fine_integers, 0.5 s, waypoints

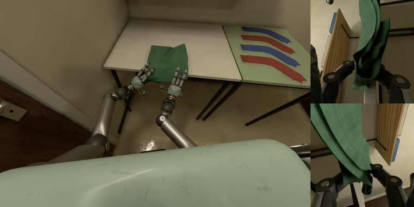R 612 -222 750, 84 -48 24, -25 6 97, 1, tips 0 -11 146, 23 89 139, 0 8 148, -23 90 139. L 653 -42 749, 46 -87 17, 25 -6 -97, 2, tips 0 13 146, 23 -85 143, 0 -6 148, -23 -86 142. Base. Head -6 59. Camera 121 -7 1261, 51 -6 -86, -11 -99 0
61180,-22236,75049,12200,6591,9484,106,0,-1125,14562,2303,8926,13894,0,751,14793,-2303,8975,13915,65346,-4242,74910,-2581,17268,-19629,172,0,1300,14576,2303,-8472,14267,0,-642,14782,-2303,-8573,14154,0,0,0,-1098,10255

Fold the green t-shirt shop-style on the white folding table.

61270,-22272,75524,12469,6785,9363,0,0,2312,12300,2303,7781,14554,0,-4125,10656,-2303,8465,14193,65431,-4327,75376,-2818,17589,-19610,0,0,-2214,12313,2303,-8881,13982,0,4217,10578,-2303,-8003,14421,16,-7,1,-1098,10255
